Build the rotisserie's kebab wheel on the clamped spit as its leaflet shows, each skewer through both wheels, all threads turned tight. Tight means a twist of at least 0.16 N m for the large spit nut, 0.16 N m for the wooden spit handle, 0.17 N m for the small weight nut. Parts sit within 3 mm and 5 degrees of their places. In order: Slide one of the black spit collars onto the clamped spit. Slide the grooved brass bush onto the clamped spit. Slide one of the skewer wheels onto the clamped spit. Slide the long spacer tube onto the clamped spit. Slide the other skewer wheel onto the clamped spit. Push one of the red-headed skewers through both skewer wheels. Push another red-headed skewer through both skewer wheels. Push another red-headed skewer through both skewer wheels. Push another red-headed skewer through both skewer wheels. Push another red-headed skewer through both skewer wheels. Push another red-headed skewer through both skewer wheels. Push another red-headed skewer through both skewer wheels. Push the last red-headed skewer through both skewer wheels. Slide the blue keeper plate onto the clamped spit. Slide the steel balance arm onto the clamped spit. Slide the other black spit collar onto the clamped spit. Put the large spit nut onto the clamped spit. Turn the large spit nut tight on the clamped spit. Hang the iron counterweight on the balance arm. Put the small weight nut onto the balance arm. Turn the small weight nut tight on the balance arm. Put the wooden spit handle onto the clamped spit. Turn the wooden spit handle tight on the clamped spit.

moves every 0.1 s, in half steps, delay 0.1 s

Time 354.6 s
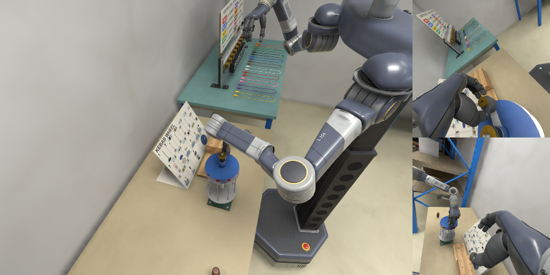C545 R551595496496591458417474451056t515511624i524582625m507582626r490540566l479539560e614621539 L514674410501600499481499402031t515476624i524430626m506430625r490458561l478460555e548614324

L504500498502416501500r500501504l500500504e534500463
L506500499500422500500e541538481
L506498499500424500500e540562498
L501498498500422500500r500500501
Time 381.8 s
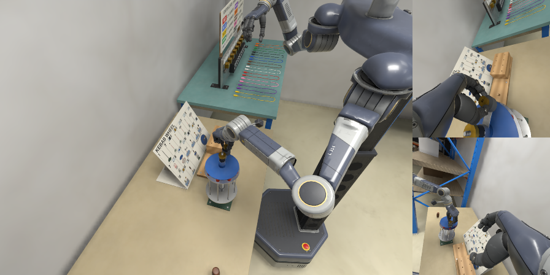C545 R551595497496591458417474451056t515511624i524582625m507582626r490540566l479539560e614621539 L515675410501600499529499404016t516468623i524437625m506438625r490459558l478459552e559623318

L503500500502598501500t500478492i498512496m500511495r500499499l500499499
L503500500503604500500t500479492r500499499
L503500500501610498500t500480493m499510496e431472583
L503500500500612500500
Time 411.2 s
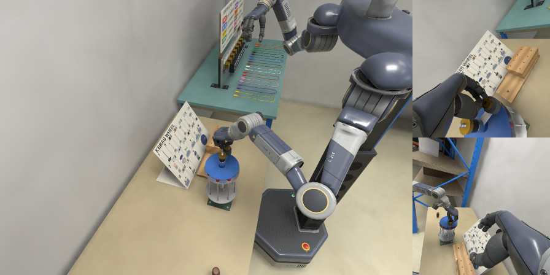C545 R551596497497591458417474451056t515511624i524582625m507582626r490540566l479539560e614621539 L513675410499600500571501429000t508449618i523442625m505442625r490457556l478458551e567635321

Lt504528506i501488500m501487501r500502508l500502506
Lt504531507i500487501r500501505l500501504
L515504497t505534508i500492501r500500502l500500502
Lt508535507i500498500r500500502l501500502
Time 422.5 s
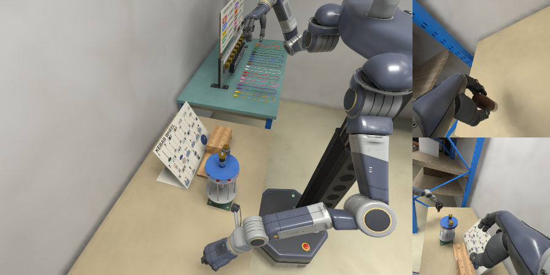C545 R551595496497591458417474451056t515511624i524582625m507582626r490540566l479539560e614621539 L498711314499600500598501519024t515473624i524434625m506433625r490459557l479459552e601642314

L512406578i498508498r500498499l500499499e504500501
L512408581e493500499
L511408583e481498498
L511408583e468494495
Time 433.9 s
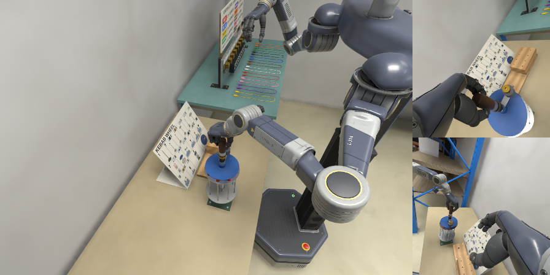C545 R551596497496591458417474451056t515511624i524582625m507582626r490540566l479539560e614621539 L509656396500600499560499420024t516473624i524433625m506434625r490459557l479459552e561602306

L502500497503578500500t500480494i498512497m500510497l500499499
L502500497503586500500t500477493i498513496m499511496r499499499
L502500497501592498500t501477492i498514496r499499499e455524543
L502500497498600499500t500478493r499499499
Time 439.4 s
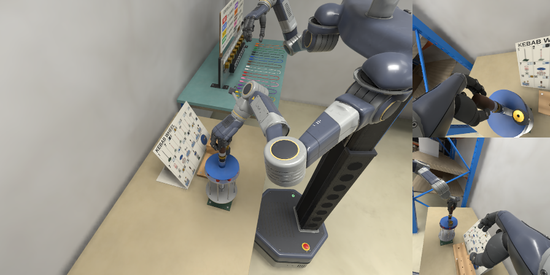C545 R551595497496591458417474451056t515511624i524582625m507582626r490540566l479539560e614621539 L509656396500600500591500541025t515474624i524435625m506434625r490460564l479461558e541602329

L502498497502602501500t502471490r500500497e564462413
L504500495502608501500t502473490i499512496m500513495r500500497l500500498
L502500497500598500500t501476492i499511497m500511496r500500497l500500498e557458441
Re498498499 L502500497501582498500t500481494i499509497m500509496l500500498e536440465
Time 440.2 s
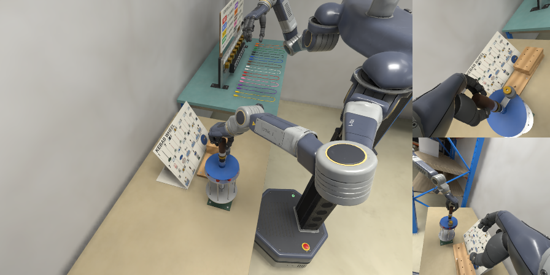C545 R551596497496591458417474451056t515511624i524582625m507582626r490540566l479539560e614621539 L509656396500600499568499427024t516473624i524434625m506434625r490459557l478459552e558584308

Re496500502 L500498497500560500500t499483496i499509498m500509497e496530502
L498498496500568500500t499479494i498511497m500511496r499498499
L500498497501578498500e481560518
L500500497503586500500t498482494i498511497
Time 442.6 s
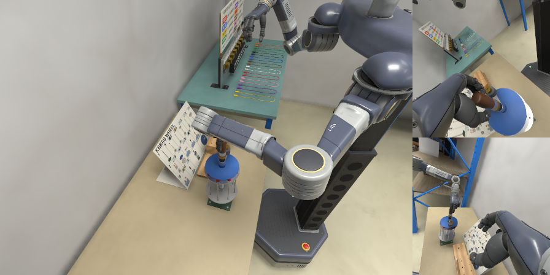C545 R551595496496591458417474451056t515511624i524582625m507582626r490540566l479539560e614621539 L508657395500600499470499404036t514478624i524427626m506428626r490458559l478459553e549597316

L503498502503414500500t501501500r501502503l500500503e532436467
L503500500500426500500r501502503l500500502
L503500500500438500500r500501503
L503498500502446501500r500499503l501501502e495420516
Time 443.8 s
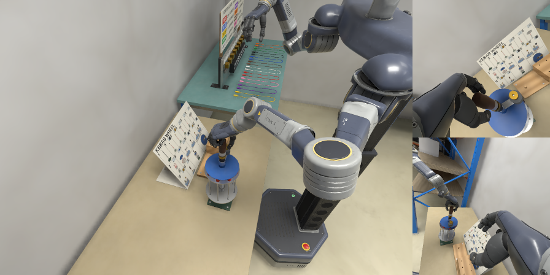C545 R551595496496591458417474451056t515511624i524582625m507582626r490540566l479539560e614621539 L509657396501600500596499473037t515479624i524427626m506427626r490460566l479461559e552587313

L500500500499396502500
L504502501497432500500
hold
L504500495498496499500
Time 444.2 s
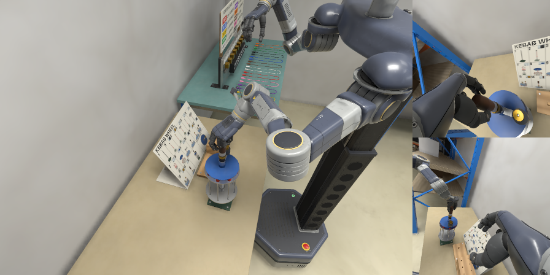C545 R551596497497591458417474451056t515511624i524582625m507582626r490540566l479539560e614621539 L509656396500600501592500540037t515479624i524427626m506427626r490460566l479461559e540595329

hold
hold
hold
Lt500495500i500506500m500506500
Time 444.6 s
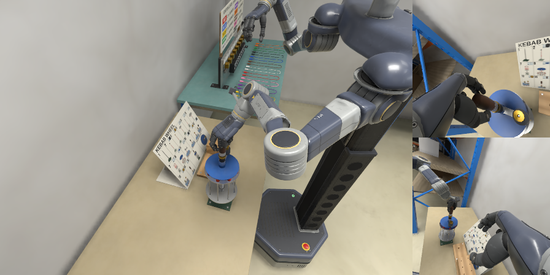C545 R551595496496591458417474451056t515511624i524582625m507582626r490540566l479539560e614621539 L509656396500600500591500542037t515479624i524427626m506427626r490460566l479461559e539595329

hold
Lt500495500i500506500m500506500
Li500502499m500502499
Lt501483496i499507498m499507497r500500498l500500499
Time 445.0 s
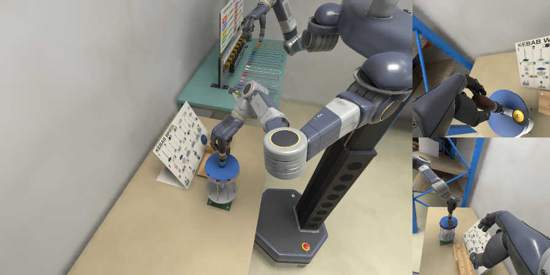C545 R551595497496591458417474451056t515511624i524582625m507582626r490540566l479539560e614621539 L509657396500600500591500541027t515476625i524433625m506433625r490459566l479461559e539595330

Lt503470489i498514495m499514493r500500497l500500497
L501498498500520500500t503466486i498516495m499515493l501500497e508484483
L500498497500562500500t503467487i498517495m500516494r500500497
L501498496502596501500t503469488i498516495m500515494r500500497l501499498e561466413
L501500496502608501500t503471489i497514495m500513495l500500498
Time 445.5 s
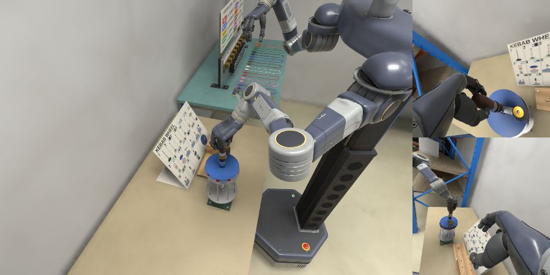C545 R551596497496591458417474451056t515511624i524582625m507582626r490540566l479539560e614621539 L509657396501600499598499521023t515473624i524435625m506435624r490460563l479461557e542592324

L502500497500602500500t502476492i497511497m500511496r500500497l500500498e562454435
L502500497500582500500t501481495i498509498m500508498l500500498
L501500498501568498500t500485496i499508498m500507498r500499497l500499498e523442487
L502500497501564498500t499488497i499507498m500506498l500499498e512438502
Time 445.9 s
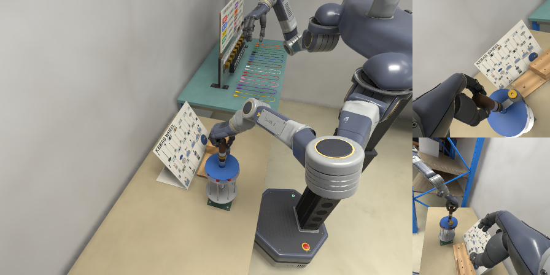C545 R551595496496591458417474451056t515511624i524582625m507582626r490540566l479539560e614621539 L509657396500600499587499451024t517473624i524434625m506434625r491460559l479461554e554583311

L502500497502558501500t499489497i499506498m500505498r499499498l500499498
L501500496502552501500r499499498
L501500496503552500500t499486496i499508498m500506498l500499499e504532488
L501500496503552500500t499480494i498511497m500509497r500498499
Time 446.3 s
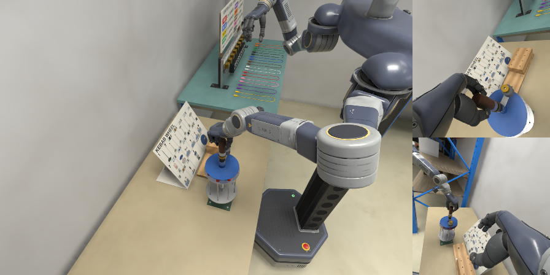C545 R551596497496591458417474451056t515511624i524582625m507582626r490540566l479539560e614621539 L509657396500600499558499418025t516474624i524434625m506434625r490459557l478459552e557576310

L500500497500562500500t500477492i498513496m500511496
L501500498500574500500e483574512
L501500498500584500500t499478493
L501500498500596500500m499511496e451542548
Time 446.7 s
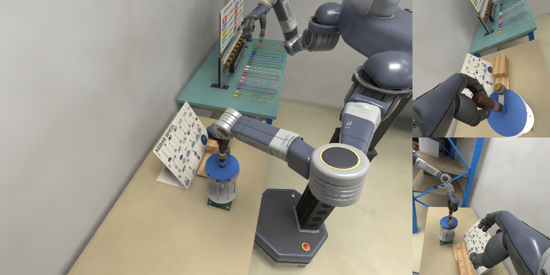C545 R551596497496591458417474451056t515511624i524582625m507582626r490540566l479539560e614621539 L509657396500600499507500400024t516473624i524434625m507434625r490457556l478458551e554592311

L501500498500606500500
L500500497500610500500t500480494i498512497e434514583
L500500497498610499500m500510497
L501500498498610499500t500481495e437486601
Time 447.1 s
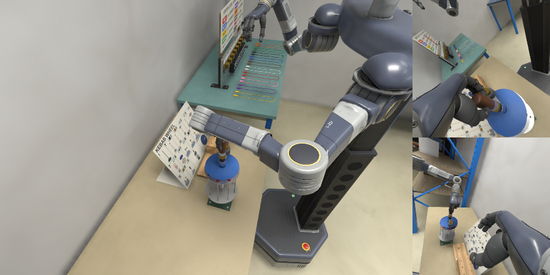C545 R551595497496591458417474451056t515511624i524582625m507582626r490540566l479539560e614621539 L509657396499600500442500419024t516473624i524434625m506434625r490457556l478458551e544596323

L501500498498598499500t500483495i498511497m500509497
L500498497498558499500t500484495i498510497
L501500496500520500500t499485495m500508497
Lt499486496i498509497
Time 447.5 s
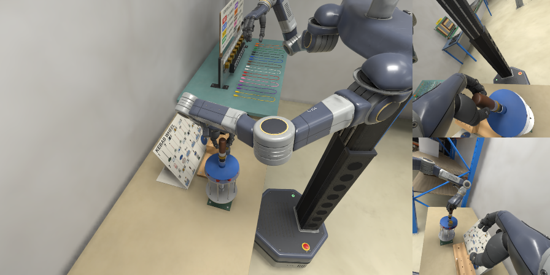C545 R551596497497591458417474451056t515511624i524582625m507582626r490540566l479539560e614621539 L509657396500600500404500471024t516473624i524433625m506434625r490457556l478458551e534594339

Lt499485496i498510497
Lt501481494i498511497m500510496
Lt501479494i498512497m500511496e499512504
Le500520503
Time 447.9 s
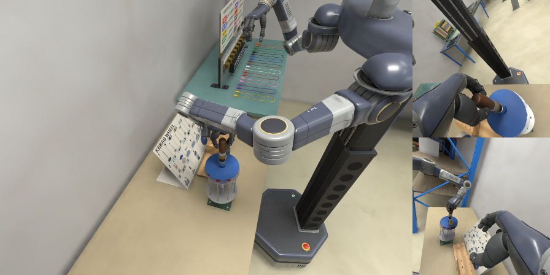C545 R551595497496591458417474451056t515511624i524582625m507582626r490540566l479539560e614621539 L509657396500600501404500473024t514473624i524434625m506434625r490457556l478458551e534594339

Lt501482495i498511497m500509497e503528502
L501498498499498502500t500492498i499505499m500504499
L501498498499492502500t500501500i500499500m500499500
L500498497499462502500t500502500i500498500m500498500e514500470
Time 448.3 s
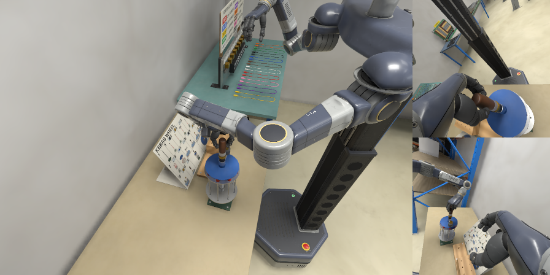C545 R551595497496591458417474451056t515511624i524582625m507582626r490540566l479539560e614621539 L509657396500600500404500472025t514473624i524433626m506433626r490457556l478458551e535599339

L501500498500424500500t500503500i500497500m500497500
L502500497500400500500t500504500i500497500m500497500
L504500495502392501500e564526410
L504498495502390501500m500498500r500501501l500501501
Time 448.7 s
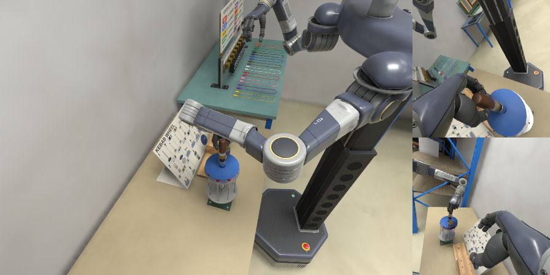C545 R551596497497591458417474451056t515511624i524582625m507582626r490540566l479539560e614621539 L508657396500600499428499430031t514476624i524430626m506430626r490457556l478458551e541602328

L504498498503392500500r500501502e567502426
L504498501503398500500l501501502
L504498501502408501500r500501502l501501503e543452452
L503498502500416500500t501501500r500502503l501501503e517400472
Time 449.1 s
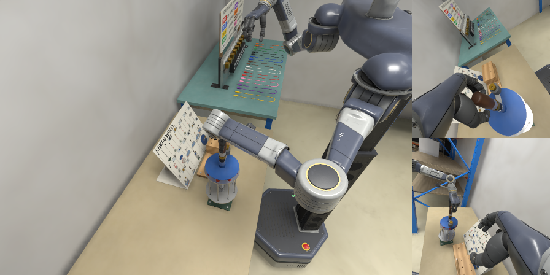C545 R551595496496591458417474451056t515511624i524582625m507582626r490540566l479539560e614621539 L509657395500600499501499400035t514478624i524428626m506428626r490458558l478460552e555602311

L503498500500428500500r500503503l500501504e504390488
L504500498502440501500r500502503l500500504
L506500499502444501500r500500502l500500504e495456509
L506500499500442500500r500500502l500500502
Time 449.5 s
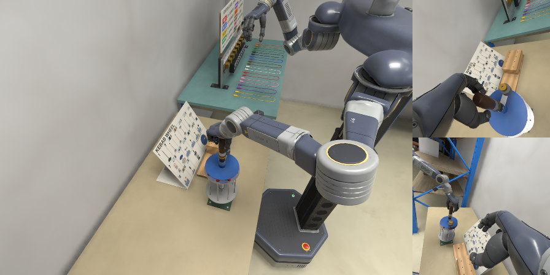C545 R551595497496591458417474451056t515511624i524582625m507582626r490540566l479539560e614621538 L508657395500600499554499416036t515479624i524428626m506428626r490461561l478461557e558582308

L503498500500440500500r500500502
L500498500502438501500r500500502l501500501
L502500501500434500500
L500498500500418500500r500499502
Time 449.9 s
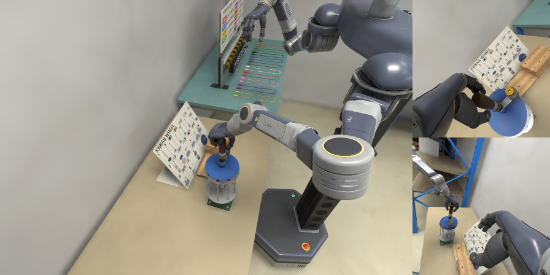C545 R551595497496591458417474451056t515511624i524582625m507582626r490540566l479539560e614621539 L509657396500600500585499447036t515479624i524428626m506428626r490461564l478461559e556583310

L500498500500400500500e439542561
L500498500499392502500
L503500500497398500500e434532593
L506502499498436499500
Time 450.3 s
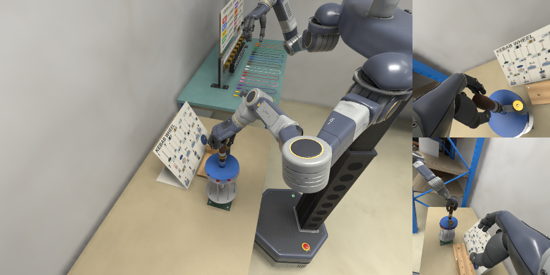C545 R551595496496591458417474451056t515511624i524582625m507582626r490540566l479539560e614621539 L509656396500600501599500515036t515479624i524428626m506428626r490460566l479461560e544593322

hold
L504500495
hold
hold
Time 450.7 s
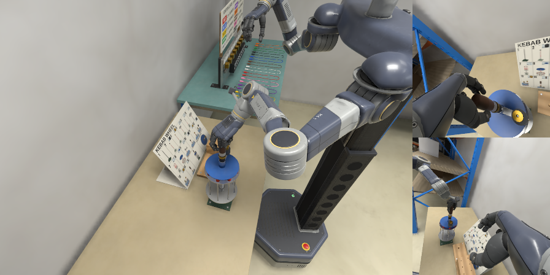C545 R551596497497591458417474451056t515511624i524582625m507582626r490540566l479539560e614621539 L509657396500600500591500542036t515479624i524428626m506428626r490460566l479461560e539595329

hold
Lt500496500i500507499m500506499
hold
Lt500496500m500506500
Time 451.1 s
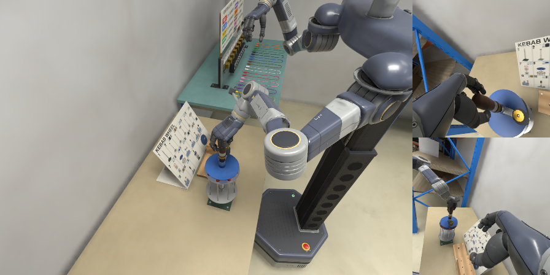C545 R551595497496591458417474451056t515511624i524582625m507582626r490540566l479539560e614621539 L509657396501600500591499541034t515478624i524430626m506429626r490460566l479461560e539595329

Lt500499500i499500500
Lt501487497i499506499m500506498r500500499l500500499
Lt503472491i498513496m499512494r500500497l500500497
Lt504462484i497519493m499517491
Lt504465486i497517494m499516493r500500497l501500497
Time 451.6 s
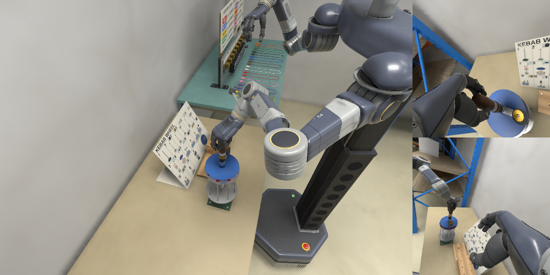C545 R551595497496591458417474451056t515511624i524582625m507582626r490540566l479539560e614621539 L509657396501600500591499541024t515474624i524435625m506435625r490460564l479461558e539595329

L502498497500524500500i497518494m500516493r500500497l501500498
L501498496500566500500t503468488i498517495l501500498e537476440
L501498496502598501500t502472490i499515496m500513495r500500497l500500498
L502500497502608501500t501477492i499512496m500511496l500500498e568460418
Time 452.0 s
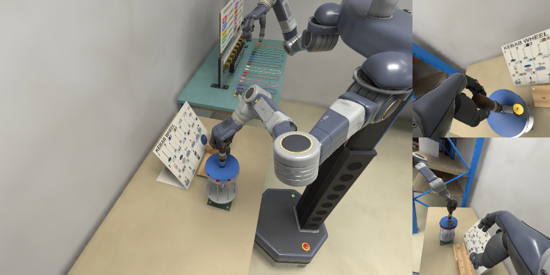C545 R551595497496591458417474451056t515511624i524582625m507582626r490540566l479539560e614621539 L509657396501600500600499509023t515473624i524435625m506435625r491460561l479461555e543593323

L502500497500598500500t501482495i498509497m500508497r500500497l500500498
L502500497500580500500t500487497i498507498m500506498r499499498l500499498
L502500497502568501500t499489497i499506498e524442486
L502500497503562500500t499490497i499507498m500505498r499499499l500499499
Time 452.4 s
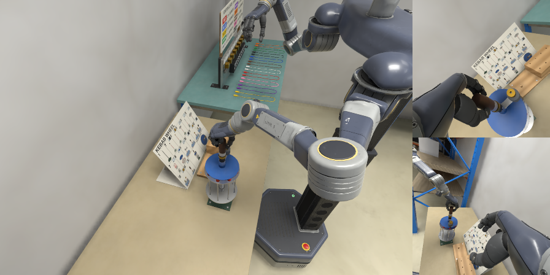C545 R551596497496591458417474451056t515511624i524582625m507582626r490540566l479539560e614621539 L509657396500600499583499444025t516474624i524434625m506434625r490460558l479460552e555584310

L501500496501556498500t499486497i499508498m500507498r500499499l500499499
L501500496500552500500t500479494i498512497m499511496
L501500496502552501500t501474492i498514496m499513495r500498499l500499499e502532494
L501500496501554498500t500475492
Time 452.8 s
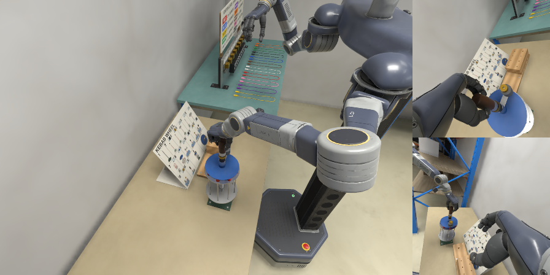C545 R551595497496591458417474451056t515511624i524582625m507582626r490540566l479539560e614621539 L509657396500600499553499415024t516473624i524434625m506434625r490459557l478459551e557577310

L500500497500566500500t500477492i498513496m500511495
L500500497501578498500t499480494m500511496e483574512
L500500497501586498500t499482495i498511497m500509497
L500500497500598500500t499484495e446534554
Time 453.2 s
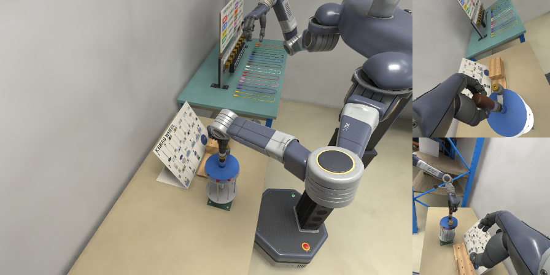C545 R551595497496591458417474451056t515511624i524582625m507582626r490540566l479539560e614621539 L509657396500600499503499400024t516473624i525434625m506434625r490457556l478458551e555591310

L500500497500606500500t498486496i498509498m500508497
L500500497500610500500t498487497e433508584
L500500497498610499500t498488497
L500500497498610499500m500508497e440488601
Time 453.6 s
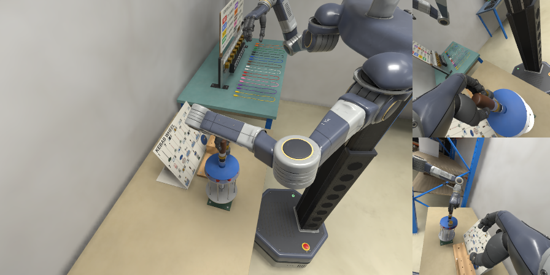C545 R551595497496591458417474451056t515511624i524582625m507582626r490540566l479539560e614621539 L509657396499600500431500428024t515473624i524434626m506434625r490457556l478458551e543596324

L500500497498592499500t498489497
L501500498498550499500i498509497
hold
hold
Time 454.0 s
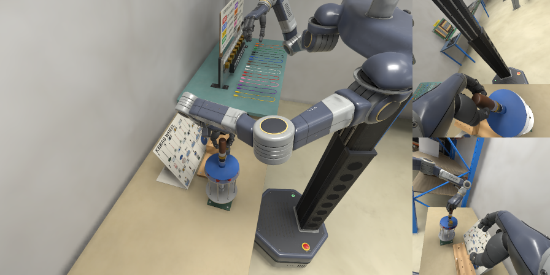C545 R551596497496591458417474451056t515511624i524582625m507582626r490540566l479539560e614621539 L509657396500600500404500473025t515473624i524434626m506434625r490457556l478458551e535594339

Lt499486496i499510497
Lt500483495i499511497m500510496
Lt501483495e499512504
Li498511497e504528501
